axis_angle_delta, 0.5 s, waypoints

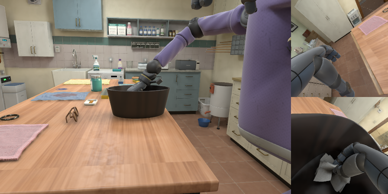R 374 -573 39, 1 -1 -100, 100 -3 1, 0, tips 17 31 107, 26 45 108, 7 45 108. L 411 -50 355, 0 0 -100, -100 0 0, 83, tips 17 11 104, 26 -92 107, 7 -92 107. Camera 647 181 274, -39 -89 -23, -92 40 2

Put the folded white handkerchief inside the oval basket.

right position: 0.2 -0.1 -0.5; rotation: 0.09 0.17 -0.98 0.6; thumb: 0.4 3.4 -1.7; index: 0.0 -2.3 -1.4; middle: 0.0 -1.4 -0.8
left position: 0.0 0.0 0.0; rotation: -0.70 -0.71 0.00 0.1
